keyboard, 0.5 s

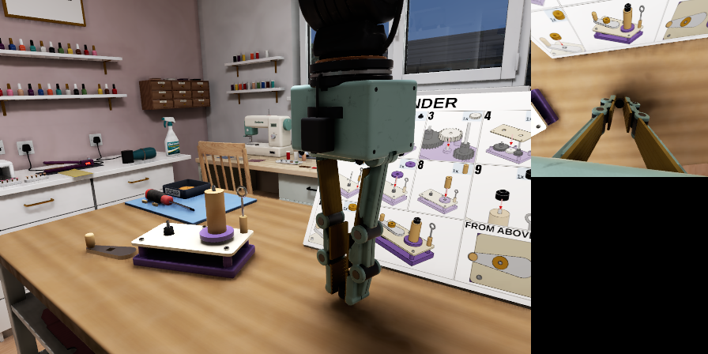R 94 226 398, 0 100 0, 58 0 -82, 20. Base. Camera 270, -1 22 98, 100 4 0

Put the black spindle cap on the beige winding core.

> a77 r68 w60 q12 x20
